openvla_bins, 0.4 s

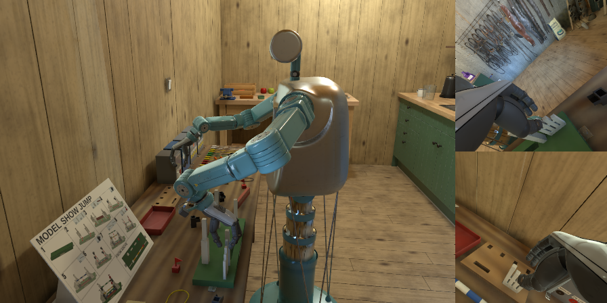R -236 63 1692, -1 100 4, -99 -2 14, 30, tips 15 23 125, 21 70 126, 4 67 126. L -7 285 1066, 4 95 31, -100 1 10, 18, tips 15 -30 124, 21 -64 126, 4 -64 126. Base. Camera 725, -1 -95 -30

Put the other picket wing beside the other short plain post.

127 129 127 128 128 130 55 128 129 128 128 127 128 128 127 128 142 78 145 127 74 112 49 128 128 128 128 128 128 128 128 128 128 128 128
